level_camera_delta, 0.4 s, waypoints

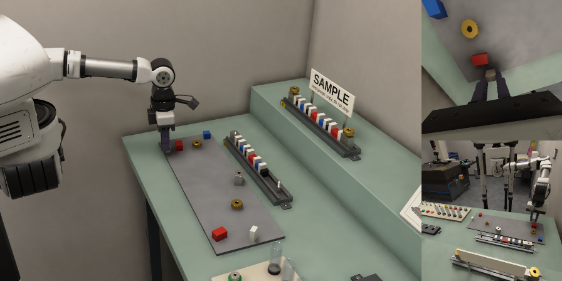R -124 714 1153, 0 100 0, 21 0 -98, 19. Base. Camera 751, 1 52 85, 100 -1 0

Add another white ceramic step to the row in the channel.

R526450487500480500492 B500500500
